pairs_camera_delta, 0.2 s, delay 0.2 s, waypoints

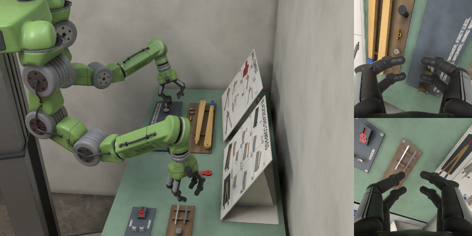R 34 237 1397, 15 81 57, 87 -38 31, 29, tips 18 -23 147, 18 22 147, -18 22 147, -18 -23 147. L -11 -90 2046, 31 88 35, -95 30 6, 27, tips 18 21 131, 18 -22 131, -18 -22 131, -18 21 130. Base. Camera 1035, -4 -86 -51

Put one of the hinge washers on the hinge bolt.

R: position x=+0 y=+1 z=+0 rotation rx=+0.1 ry=-0.3 rz=-0.2 grip=-1 thumb thumb_x=+0 thumb_y=+0 thumb_z=-1 index index_x=+0 index_y=+1 index_z=+0 middle middle_x=+0 middle_y=+1 middle_z=+0 ring ring_x=+0 ring_y=+0 ring_z=+0 | L: position x=+13 y=-1 z=+8 rotation rx=+12.1 ry=+29.8 rz=+17.8 grip=+1 thumb thumb_x=+0 thumb_y=+0 thumb_z=+0 index index_x=+0 index_y=-1 index_z=+0 middle middle_x=+0 middle_y=+0 middle_z=+0 ring ring_x=+0 ring_y=+0 ring_z=+0 | base forward=+0 left=-1 turn_left=+0.0
